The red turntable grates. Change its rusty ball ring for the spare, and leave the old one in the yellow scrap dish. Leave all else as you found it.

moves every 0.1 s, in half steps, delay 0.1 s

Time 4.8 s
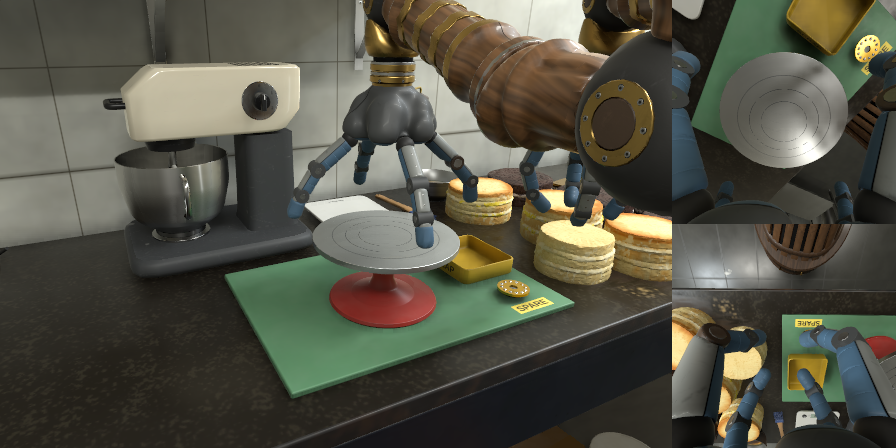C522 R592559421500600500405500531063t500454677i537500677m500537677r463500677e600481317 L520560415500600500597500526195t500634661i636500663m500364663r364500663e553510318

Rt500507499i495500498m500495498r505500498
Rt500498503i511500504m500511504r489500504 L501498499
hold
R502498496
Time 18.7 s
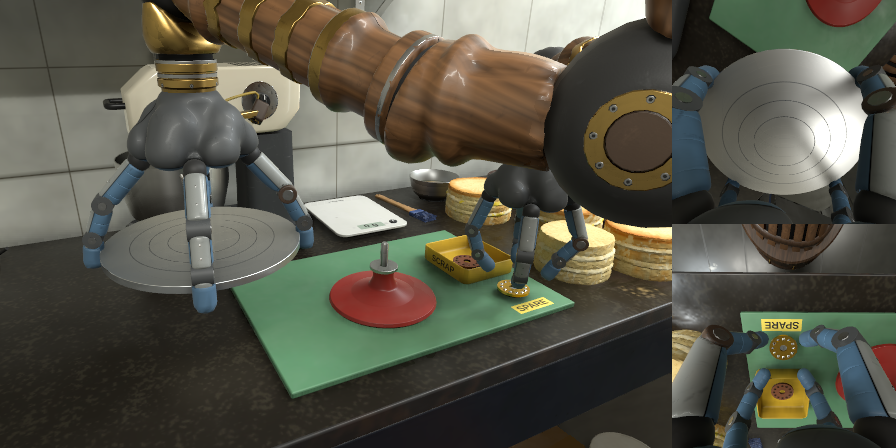C522 R574584419500600500405500531067t500456679i543500679m500544679r457500679e600482323 L464558375500600500597500526195t500617674i617500673m500382673r381500673e546510314

R504508502t500503499i494500498m500494498r505500498 Lt498476508m497528509
R504518502t500502500i497500500m500497500r502500500 Lt498476508
R504532502t500501500i498500500m500498500r502500500 Lt498476507
R504534499t500504499i494500498m500493498r506500499 Lt498476507
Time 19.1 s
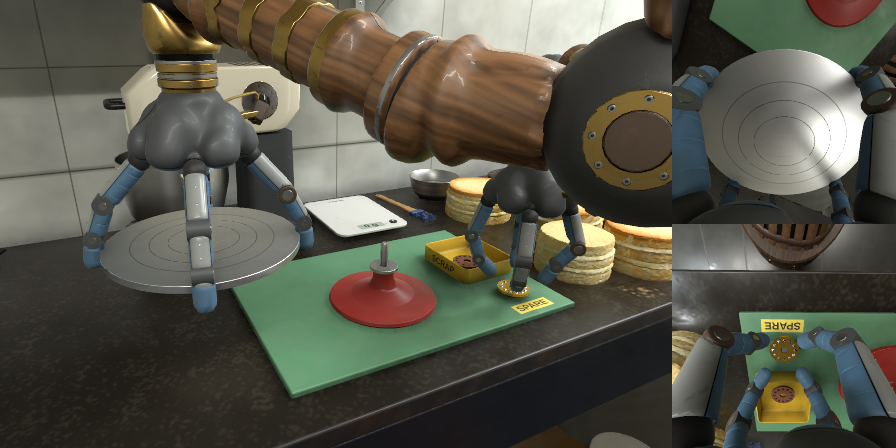C522 R574588420500600500405500531062t500459678i540500679m500540679r459500678e601483325 L464558376500600500597500526195t500617674i617500673m500382673r381500673e546510314

R504526499t500499500i499500500m500499500r500501500 Lt498476507
R501514499t500503499i495500498m500495498r504500498 Lt498476507
Rt500500501i503500501m500503501r498500501 Lt498476507i475502508
Rt500502500i498500500m500498500r503500500 Lt498476507
